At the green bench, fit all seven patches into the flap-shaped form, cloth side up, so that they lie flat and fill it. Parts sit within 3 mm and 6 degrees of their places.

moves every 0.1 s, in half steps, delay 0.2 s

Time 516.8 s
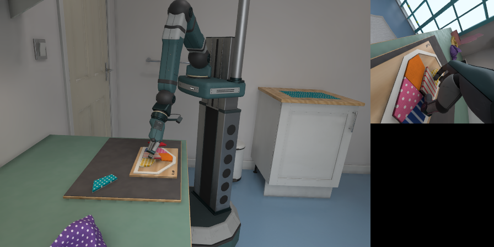C516 R468597466467595500505501400027t516518608i516576608m507545563e490462522

hold
hold
R500506502500496502500
R500506502499494504500t502511497i502487495
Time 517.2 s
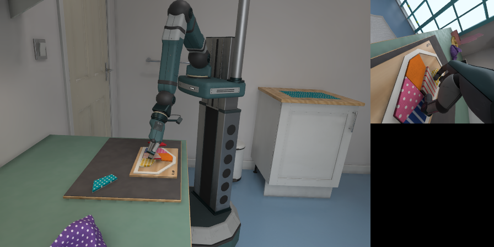C516 R468597466468595499505501400027t516518607i516576608m507545563e490462522

Rt501504499i501495499
R498506502500498502500t499499500i500501500
R498504502504500499500t499498501i500502500
R500502502506500499500
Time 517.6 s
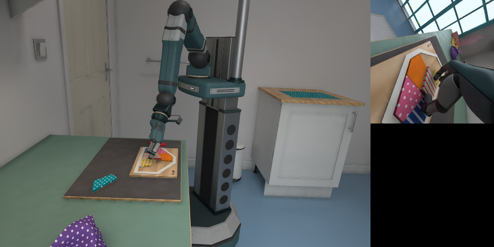C516 R468597467465594498508501400028t516518607i516577608m507545563e490463522

R500496502
R500490500
R500480500
R499476504500502498500t501499500i500501500m500499505
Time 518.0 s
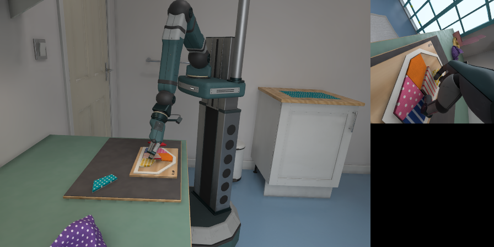C516 R468597467466594500508503400030t515516608i516578608m507545563e490462522

R500478527498514492500m500498507
R502484555498528482500m500498508
R502490596495548468500t500499500m500500506
R502496626492566461500
